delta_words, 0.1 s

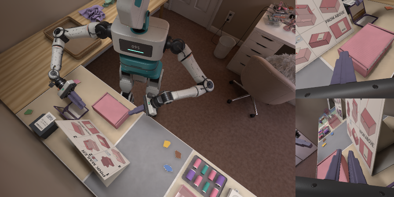R -362 955 451, 69 34 -64, -66 66 -36, 17. L -54 957 412, -81 57 -14, -17 0 98, 0. Base. Camera 1132, 5 88 48, 100 -6 0

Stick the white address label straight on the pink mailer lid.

R left 39 down 3 away 19 tipaway 4 cw 6 tipright 6 L tipaway 0 open 1 B500500500
